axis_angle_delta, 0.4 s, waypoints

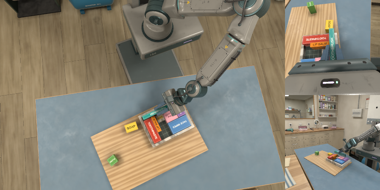R 465 -160 98, 5 -71 -70, -100 -8 1, 18. Base. Camera 564 -270 1105, -19 7 -98, 36 93 -1

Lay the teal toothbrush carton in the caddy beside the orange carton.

position: 0.0 0.0 -1.0; rotation: 0.15 0.14 0.98 0.4; gripper: 1.5
base: 0.0 0.0 0.0
